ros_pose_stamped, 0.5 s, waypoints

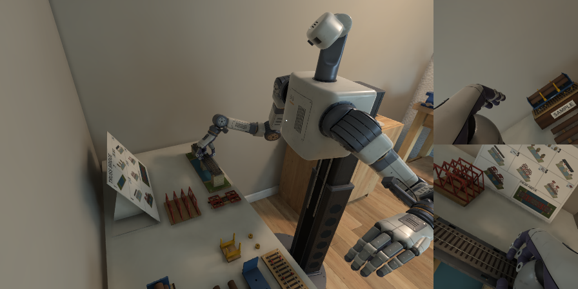R 435 -299 75, -6 19 -98, 97 25 -1, 19, tips 17 23 107, 17 69 108, 6 45 63, -11 43 56, -22 42 51. L 209 499 328, 56 14 -82, -79 -21 -58, 96, tips 15 12 123, 21 -106 124, 4 -106 125, -13 -107 122, -28 -104 102. Base. Camera 568 729 778, -16 -85 -51, -98 18 1
right_pose: {position: {x: 0.4354, y: -0.2995, z: 0.0748}, orientation: {x: -0.610, y: -0.786, z: -0.057, w: 0.080}}
right_gripper: {position: 0.0191}
right_thumb: {thumb_x: 0.0168, thumb_y: 0.0230, thumb_z: 0.1068}
right_index: {index_x: 0.0174, index_y: 0.0694, index_z: 0.1080}
right_middle: {middle_x: 0.0062, middle_y: 0.0447, middle_z: 0.0632}
right_ring: {ring_x: -0.0105, ring_y: 0.0428, ring_z: 0.0561}
right_little: {little_x: -0.0220, little_y: 0.0417, little_z: 0.0509}
left_pose: {position: {x: 0.2088, y: 0.4990, z: 0.3278}, orientation: {x: -0.754, y: 0.583, z: -0.186, w: 0.238}}
left_gripper: {position: 0.0960}
left_thumb: {thumb_x: 0.0150, thumb_y: 0.0120, thumb_z: 0.1231}
left_index: {index_x: 0.0211, index_y: -0.1057, index_z: 0.1242}
left_middle: {middle_x: 0.0040, middle_y: -0.1062, middle_z: 0.1253}
left_ring: {ring_x: -0.0126, ring_y: -0.1069, ring_z: 0.1215}
left_little: {little_x: -0.0281, little_y: -0.1044, little_z: 0.1022}
base: {forward: 0.0000, left: 0.0000, turn_left: 0.000}

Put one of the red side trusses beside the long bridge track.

right_pose: {position: {x: 0.4354, y: -0.2995, z: 0.0743}, orientation: {x: -0.610, y: -0.786, z: -0.056, w: 0.080}}
right_gripper: {position: 0.0292}
right_thumb: {thumb_x: 0.0156, thumb_y: 0.0160, thumb_z: 0.1067}
right_index: {index_x: 0.0166, index_y: 0.0778, index_z: 0.1081}
right_middle: {middle_x: 0.0062, middle_y: 0.0434, middle_z: 0.0716}
right_ring: {ring_x: -0.0104, ring_y: 0.0402, ring_z: 0.0642}
right_little: {little_x: -0.0220, little_y: 0.0395, little_z: 0.0552}
left_pose: {position: {x: 0.2089, y: 0.4989, z: 0.3278}, orientation: {x: -0.754, y: 0.583, z: -0.186, w: 0.238}}
base: {forward: 0.0001, left: -0.0002, turn_left: 0.000}
